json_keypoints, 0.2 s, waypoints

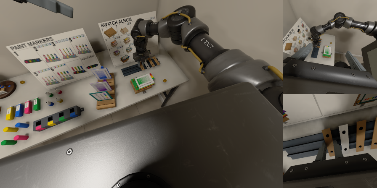R 636 -184 825, 0 0 -100, 10 -99 0, 23. L 479 69 1311, 5 -82 -58, -100 -6 0, 110. Base. Head -18 65. Camera 108 -18 1427, 41 -13 -90, -30 -95 0
{"right": {"points": [635.6, -183.7, 944.8, 633.6, -162.8, 824.7, 638.0, -205.6, 824.8]}, "left": {"points": [473.0, 166.5, 1380.1, 414.3, 64.6, 1310.9, 544.0, 72.8, 1310.9]}, "base": [0.0, 0.0, 0.000], "head": [-0.310, 1.129]}

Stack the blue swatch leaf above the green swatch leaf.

{"right": {"points": [631.7, -178.8, 981.2, 629.8, -160.9, 861.2, 633.7, -197.8, 861.3]}, "left": {"points": [490.1, 159.2, 1354.3, 417.5, 76.1, 1273.9, 547.0, 64.4, 1274.3]}, "base": [0.4, 0.0, 0.000]}
